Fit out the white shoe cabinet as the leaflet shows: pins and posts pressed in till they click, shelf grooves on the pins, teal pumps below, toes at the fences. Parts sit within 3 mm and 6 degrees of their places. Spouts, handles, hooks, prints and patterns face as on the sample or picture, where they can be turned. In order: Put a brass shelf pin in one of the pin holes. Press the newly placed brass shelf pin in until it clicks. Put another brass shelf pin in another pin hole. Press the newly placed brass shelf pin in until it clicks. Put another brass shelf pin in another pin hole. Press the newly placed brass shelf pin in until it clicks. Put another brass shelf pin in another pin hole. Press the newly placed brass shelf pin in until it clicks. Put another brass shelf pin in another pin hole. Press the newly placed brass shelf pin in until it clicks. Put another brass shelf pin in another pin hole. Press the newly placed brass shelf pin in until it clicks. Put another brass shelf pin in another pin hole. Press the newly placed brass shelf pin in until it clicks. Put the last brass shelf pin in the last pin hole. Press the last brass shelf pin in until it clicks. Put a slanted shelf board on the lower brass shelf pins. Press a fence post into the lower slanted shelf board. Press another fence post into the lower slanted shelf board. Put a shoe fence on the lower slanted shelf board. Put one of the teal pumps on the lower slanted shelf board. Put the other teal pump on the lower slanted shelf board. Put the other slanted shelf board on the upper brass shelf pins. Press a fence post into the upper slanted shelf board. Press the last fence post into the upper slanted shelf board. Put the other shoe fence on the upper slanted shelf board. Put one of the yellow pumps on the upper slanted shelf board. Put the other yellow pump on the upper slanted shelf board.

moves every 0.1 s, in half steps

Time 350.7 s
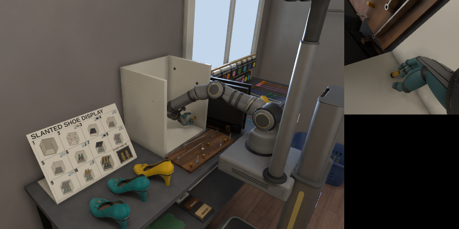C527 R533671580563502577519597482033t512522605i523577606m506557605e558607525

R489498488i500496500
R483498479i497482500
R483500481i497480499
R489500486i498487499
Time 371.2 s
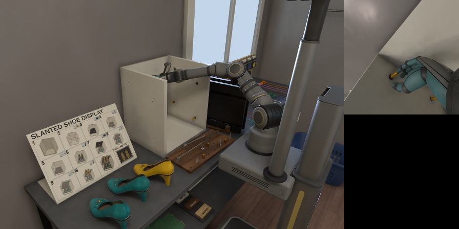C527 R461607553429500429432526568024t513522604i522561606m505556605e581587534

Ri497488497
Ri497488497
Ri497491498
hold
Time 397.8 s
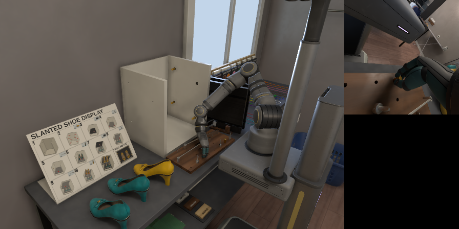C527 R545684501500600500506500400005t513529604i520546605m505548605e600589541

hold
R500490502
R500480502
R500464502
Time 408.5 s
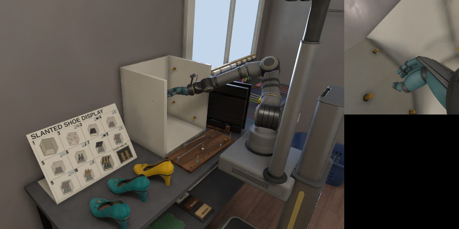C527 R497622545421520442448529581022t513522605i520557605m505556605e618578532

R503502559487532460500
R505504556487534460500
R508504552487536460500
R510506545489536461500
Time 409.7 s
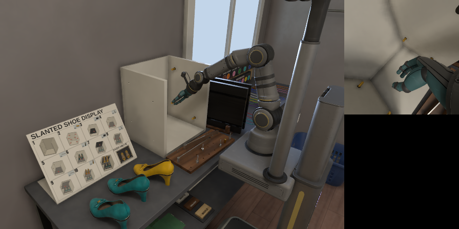C527 R508638554421559483525556579022t513522605i520557605m505556605e593557497

R586572437489542470500
R589568440488540466500
R590560446487538462500
R590554454489536460500
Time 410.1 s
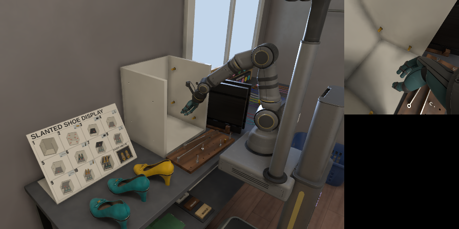C527 R522649545429570495550555567022t513522605i520557605m505556605e595556491

R589548461488534458500
R588544465488532458500
R587540469490532455500
R588536473490530455500
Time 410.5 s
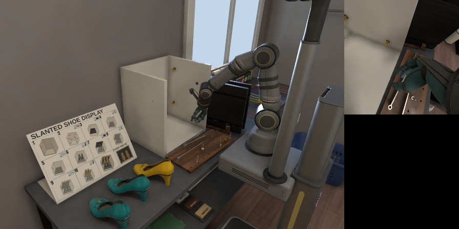C527 R536656539446584502572545553022t513522605i520557605m505556605e595556490

R590532479490530455500
R591530483490530457500
R593530487490532457500
R596528490490534459500
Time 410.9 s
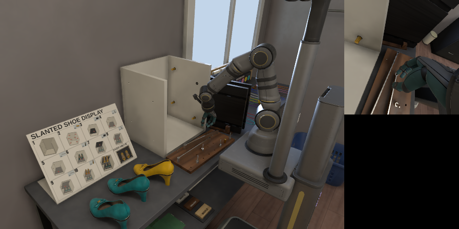C527 R551662536467594504588529539022t513522605i520557605m505556605e592557491

R600528495489536461500
R603528501489536463500
R599528504490534465500
R592530507491532469500
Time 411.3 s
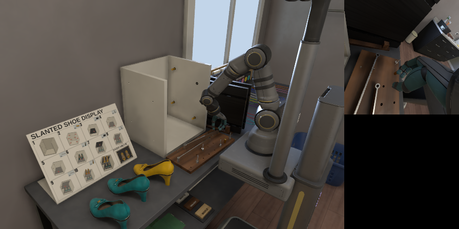C527 R567666536488599503597512520022t513522605i520557605m505556605e588558494

R576532507493526477500
R557534507494520483500
R536534504
R519532504497506495500
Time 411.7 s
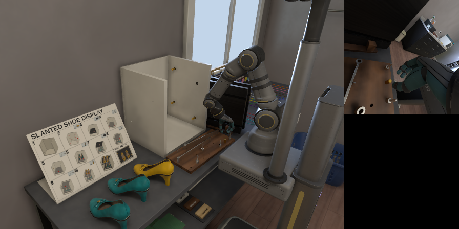C527 R578671537499600500600501507022t513522605i520557605m505556605e583561498

R507524503
hold
hold
hold
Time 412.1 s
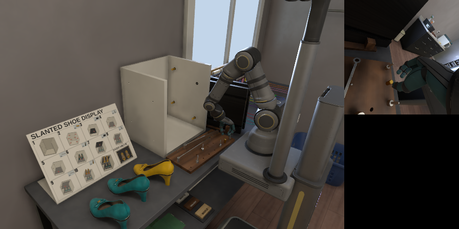C527 R579674537500600500600500506022t513522605i520557605m505556605e581562500

hold
R500510500
R500520500502500500500
R500532500
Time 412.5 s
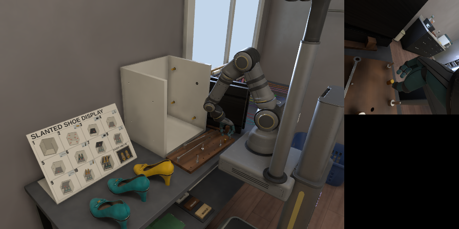C527 R579676537500600500600500506022t513522605i520557605m505556605e580563500

R500538500
R500540500
R502536500
R500530502
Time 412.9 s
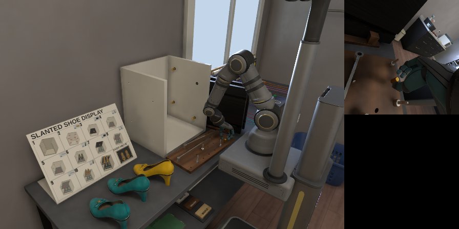C527 R579682537500600501600500506022t513522605i520557605m505556605e575566502

R500522502
R500514502
hold
hold
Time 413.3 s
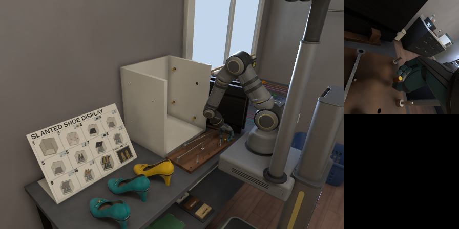C527 R579684537500600501600500506022t513522605i520557605m505556605e573568503

Rt500504500i500497500m500498500
Rt500506500i500495500m500495500
Rt500506500i500495500
Rt500506500i500495500m500495500
Rt500506500i500495500m500495500
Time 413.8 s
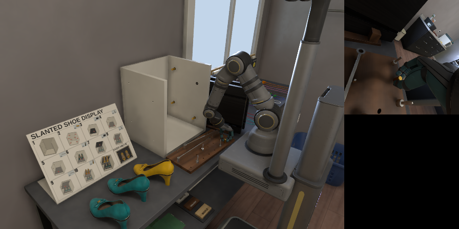C527 R579684537500600501600500506011t513528605i520551605m505551605e573568503

Rt500505500i500495500m500495500
Rt500501500i500494500m501500500
Rt500500499i499494499m500501499
Rt500505498i499499499m500497499
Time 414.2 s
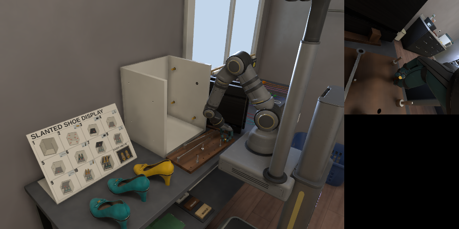C527 R579684537500600501600500506006t513529605i521546606m506550605e573568503

Rt501511497i499499499m499495498
Rt501512497i499499499
Rt501510497i499497498
Ri499496498m500495498
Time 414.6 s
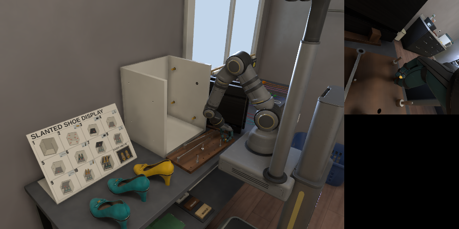C527 R579684537500600501600500506004t513532605i520547605m505550605e573568503

hold
Rm500494498
hold
hold
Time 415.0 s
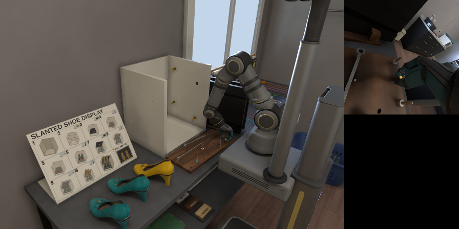C527 R579684537500600501600500506004t513532605i520547605m505549606e573568503

R500490500t500510497
R500480500i499495499
R500464502500498498500
R499454502499496496500m500493497
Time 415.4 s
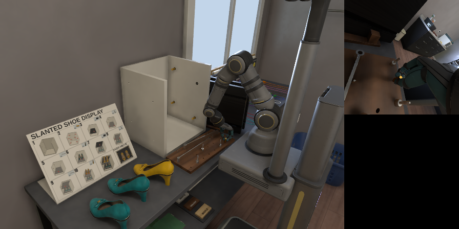C527 R579682537500600501600500506004t513532605i520546605m505550606e575566502

R492452508501492487500
R485456514501486479500
R476464522501478469500t501511496
R473472525502472463500
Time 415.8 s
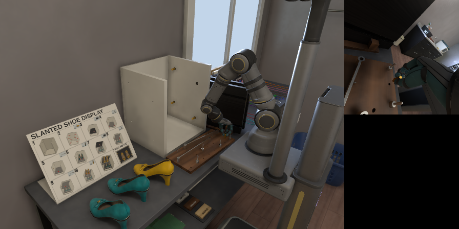C527 R577675538509600501599491513003t513532605i520546605m505549606e576565500

R471478525503470458500
R469480526502468456500m500492496e449536504
R469482528502468456500
R468482528502468456500
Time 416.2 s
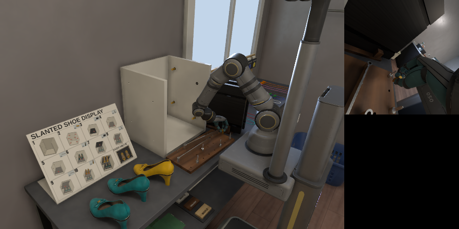C527 R573672542530595505591469528003t513532605i520546605m506549606e568570500

R468480528503468458500
R467476526503468458500
R467472524503468458500
R467470526502468456500
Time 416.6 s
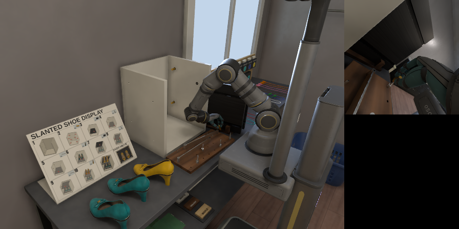C527 R569668547549586513576450542004t513532605i520546605m506549605e561576499

R463464527502468456500
R462460529504468456500
R458454530505468458500
R456450531504468456500
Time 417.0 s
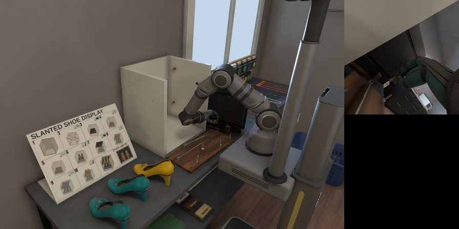C527 R563662551565572524554434552004t513532605i520546605m506549605e557580497

R450446534504470456500
R447442537504470456500
R442438540505470458500
R440434541505468458500
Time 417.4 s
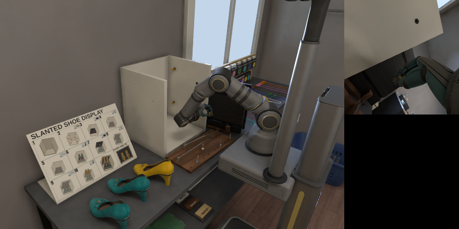C527 R556652557575555537528423558004t513532605i520546605m506549605e554583495

R439430539504468456500
R439430537504468456500
R438430535504470456500
R438430533504470456500
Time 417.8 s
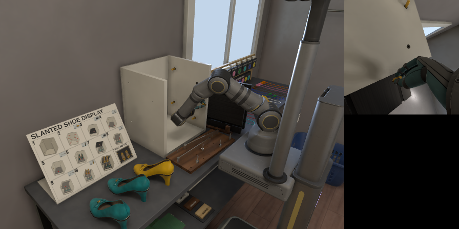C527 R546641563578536551500419558004t513532605i520546605m506549605e553584493

R439432531504470456500
R443432528504468456500
R447436527504470456500
R453438525505470458500
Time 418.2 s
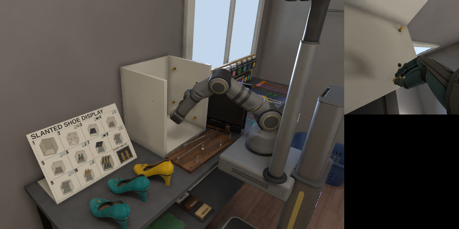C527 R537630568575517564472421554004t513532605i520546605m506549605e553583490

R463446525504474462500
R473454527503478469500
R488466527501484477500
R500476529501488485500
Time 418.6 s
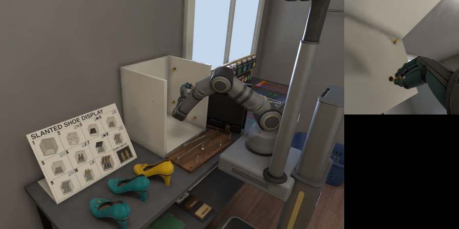C527 R531622572568503573451427548004t513532605i520546605m506549605e555581489

R508486527500494492500
R514494524
R510498516500498498500
hold
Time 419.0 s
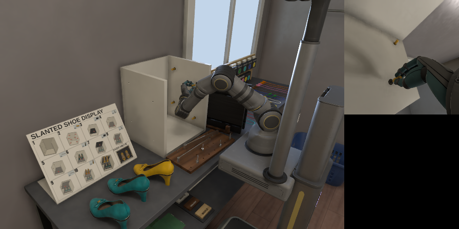C527 R533620576566500575447429547004t513532605i520546605m506549605e556580490

hold
hold
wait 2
R506500507502502500500t501513496m499491495
R511500510503502497500t501515495i499495498m498490495
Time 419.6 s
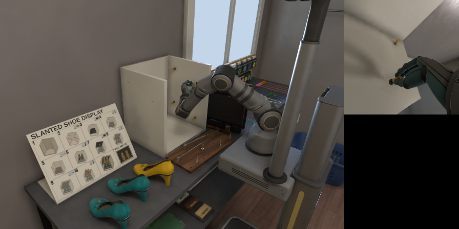C527 R533620576566500575447429547003t513532605i520546605m506549605e556579490

R513498513
R511496512
R509494510
R509494510
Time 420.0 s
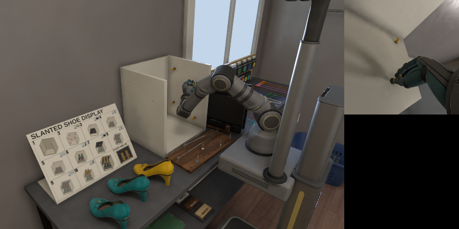C527 R534620578567498575446429546001t513533605i520545605m504549605e556580491

R511496514
R517498519
R516500517
R516500515
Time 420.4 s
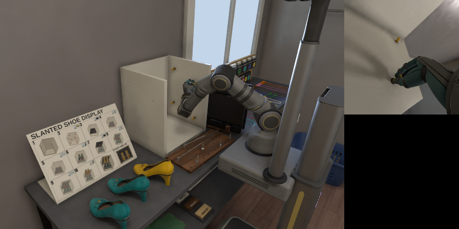C527 R535620579566498575446429546001t514533605i520545605m504549605e556579491

hold
hold
Rt499512495m501490495
hold
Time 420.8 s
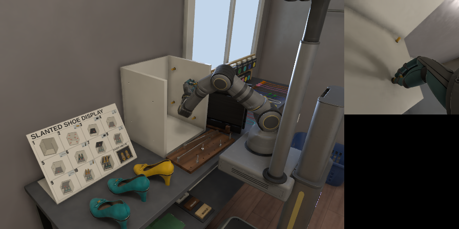C527 R536620579566498575446429546001t514534605i520545605m504549605e556579492

Rt498514495m501489495
R511500512t498515494m500489494
hold
R514500515m499488494
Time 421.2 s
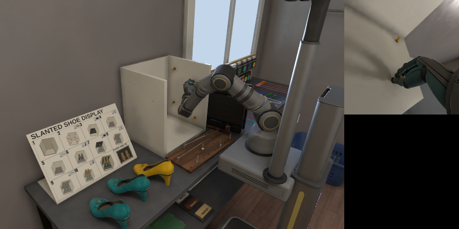C527 R536619579566498575446429546001t513534604i521545605m505549605e556579492

R514500515
hold
hold
hold
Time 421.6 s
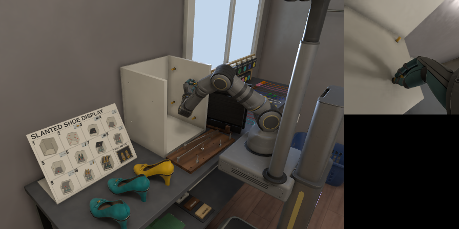C527 R536620580566498575446429546000t513534604i520544605m504550605e556579492

R508500506t499507497i499498499m500494497
R502498501t500499500i500499500m500499500
R500498500i500501500m500501500
R497498497t500499500i500502500m500502500
R489500488t500499500i500503500m500502500
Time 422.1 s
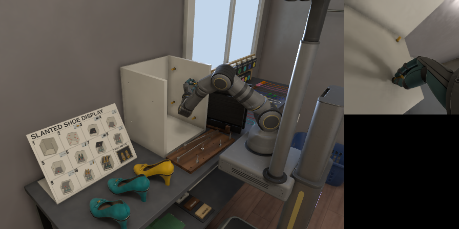C527 R536619580567498574446429546004t513532604i521545605m504551605e556579492

R483500481t500498500i500504500m500502500
R482500475t500490500i501510500m500508500
R488502474i500509501m501508500
R500504475t500493500m501505500
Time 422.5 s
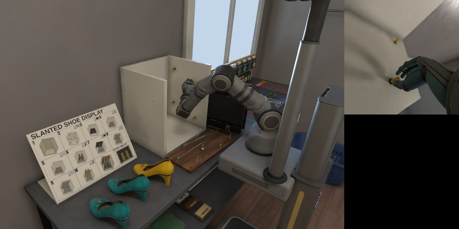C527 R534620576567498575446429546019t513525604i521554605m504558605e556580490

R512504479m501499500
R518504488i499501500m501497500
R518502496e507492504
R515502503
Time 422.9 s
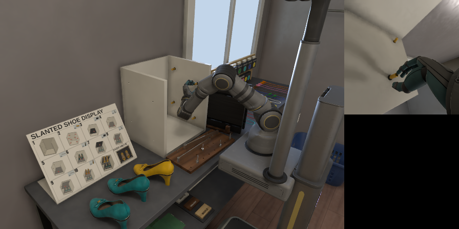C527 R535620573567498575446429546022t513522604i520557605m505557605e556579489

R512502507
R513502511
R516500515
R519500518
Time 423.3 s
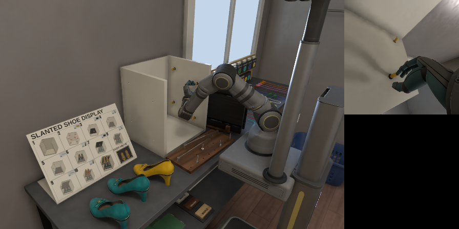C527 R536621574566498575446429545022t513522604i520557605m506557605e557578490

R521500520
R523500521
R526498523
Ri501505502
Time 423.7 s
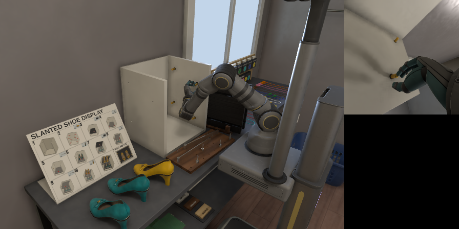C527 R536621574565498576445429545019t513522604i519551603m506557605e557578490

R523498519i501508503
Ri501510503
Ri501511504
Ri501513504
Ri502514504
Ri502515504
R523496521i502516504
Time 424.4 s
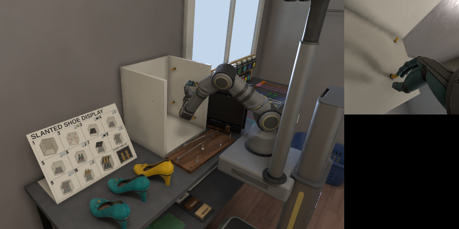C527 R536621574565498576445429545019t513522604i519551603m506557605e557578490

R522494524i502517504
R522492526i502518504
Ri502520504
Ri502519503
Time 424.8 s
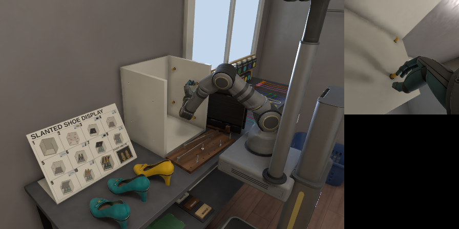C527 R537621575565498576445429545021t513522604i520555605m506557605e557578490

R521494522
hold
Ri501517501
Ri501518501
hold
R521496520i501518502
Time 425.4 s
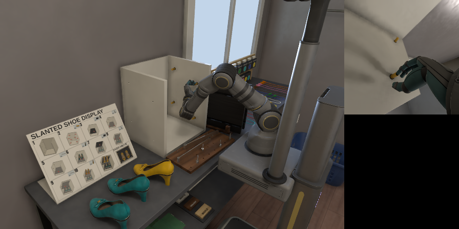C527 R537621575565498576445430545022t513522604i520556605m506557605e558578490

R512498509i501518502
R503500497i501518502
R495498489i501518502
R488498484t500497500i500518500m500503500
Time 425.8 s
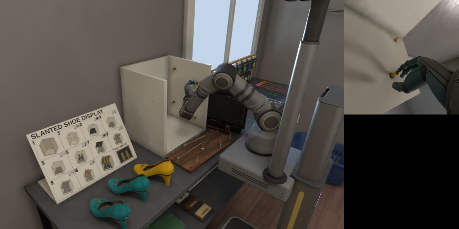C527 R537620575566498575446429546029t513522604i521570607m506557605e557578490

R473496471498502499500t500491500i499502499m500509500
R468490466495498495500t500489500i499496499m500510500
R470478466488494491500t500492500i500494499
R471466466480488486500i500495499
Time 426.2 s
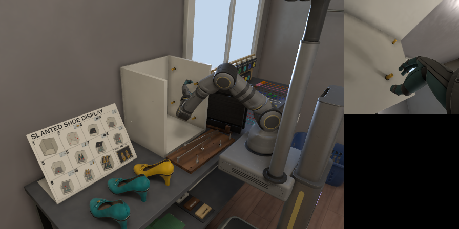C527 R533619570566498575444432547043t513513604i520570606m506566605e558577488

R471454466473482482500
R473446465466480477500
R476442467464476476500
R478442466462474476500
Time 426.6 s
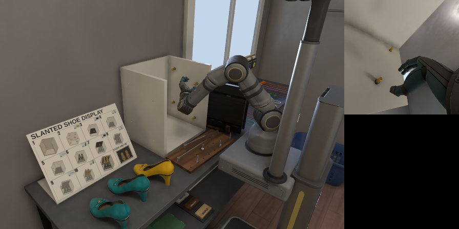C527 R528612564558504581433446551043t513511604i520568605m506567605e569567485

R482446465462474476500
R482448465462472476500
R483452463464472478500
R486454464462470478500
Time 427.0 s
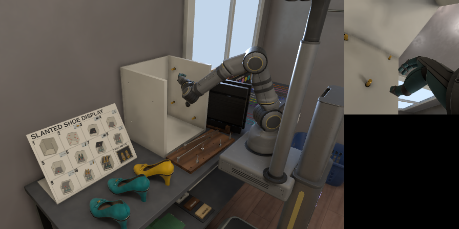C527 R525604559547515587420466550044t513511604i520568605m506567605e585558484

R487458462462470478500
R487460462462470478500
R487462464462470480500
R488464466462470480500
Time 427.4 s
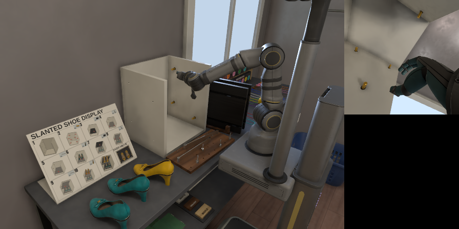C527 R522599553536528589410486541044t513511604i520568605m506567605e600555485

R488466466462470480500
R488468466462470480500
R488468468462470480500
R489472470462470480500
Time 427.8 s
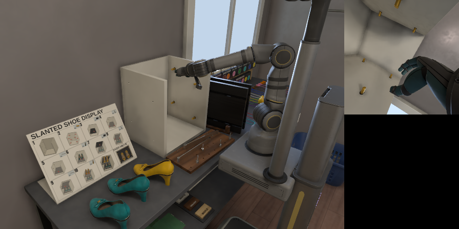C527 R520594547526542587404503528044t513511604i520568605m506567605e609554486

R488474474461470480500
R487478480461470480500
R488482484461470480500
R487486489461470480500
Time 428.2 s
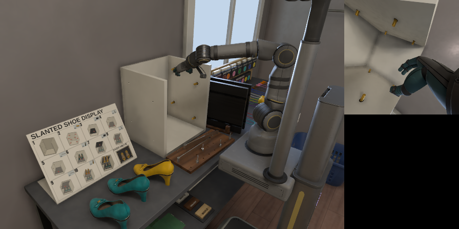C527 R518591543518557580402517510044t513511604i520568605m506567605e611554487

R490488492461470480500
R490488494459470483500
R494486493459468483500
R498484490460466485500
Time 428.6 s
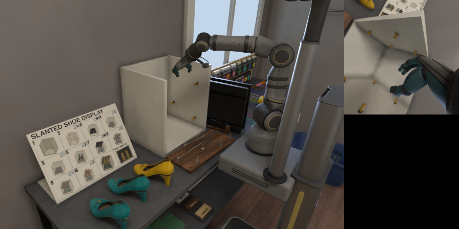C527 R517590542513572568404527490044t513511604i520568605m506567605e608554488

R501480487462464486500
R504478483462464488500
R505476478465462490500
R509474475465462490500
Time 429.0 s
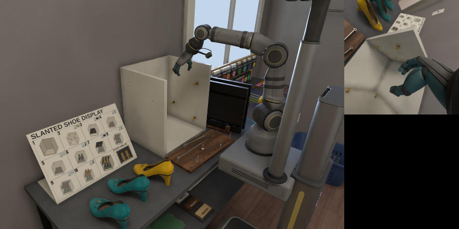C527 R517587539508583555410530467044t513511604i520568605m506567605e603554488

R510472473465462490500
R512470471465462490500
R512470471467462489500
R512472471469462491500
